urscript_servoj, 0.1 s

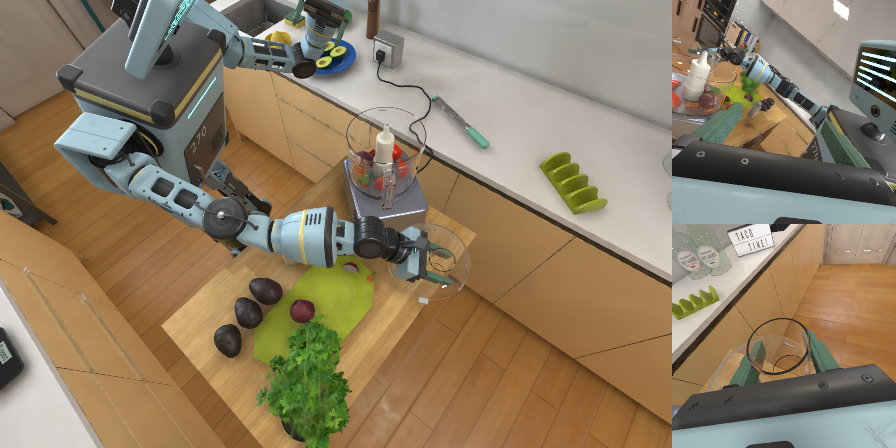R joints 102 20 -76 33 -117 30 16, 852 -289 1063, 87 7 -48, 7 -100 0, 57. L joints 69 35 3 107 -59 88 0, 421 215 1299, 1 -99 -10, -92 -5 40, 110. Torso joints 464. Base. Camera 713 -628 1773, -17 48 -86, 97 25 -5
servoj([1.7773, 0.3463, -1.3345, 0.5704, -2.0354, 0.5217, 0.2780]) # right
rq_move(123) # right
servoj([1.2002, 0.6097, 0.0572, 1.8753, -1.0247, 1.5291, -0.0027]) # left
rq_move(0) # left
set_torso([0.464])
set_base([0.000, 0.000, 0.0000])

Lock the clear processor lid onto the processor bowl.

servoj([1.8484, 0.4013, -1.3062, 0.6491, -1.9734, 0.6213, 0.2086]) # right
rq_move(146) # right
servoj([1.1981, 0.6100, 0.0578, 1.8759, -1.0247, 1.5292, -0.0031]) # left
